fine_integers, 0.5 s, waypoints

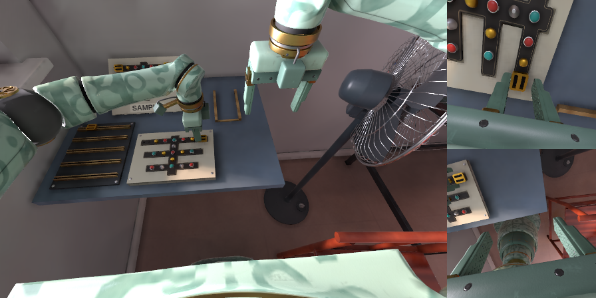R 421 -128 242, 0 0 -100, 0 -100 0, 90. L 523 48 44, 0 -2 -100, 100 -2 0, 31. Base. Camera 148 -6 504, 55 -4 -83, -8 -100 0
42128,-12799,24233,31403,-8,-39,8981,52288,4838,4409,22276,21921,-210,3126,0,0,0

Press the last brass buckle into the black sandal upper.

42109,-12745,24226,31395,-9,-40,8981,56503,24609,5402,22480,22287,573,3526,-5,5,3
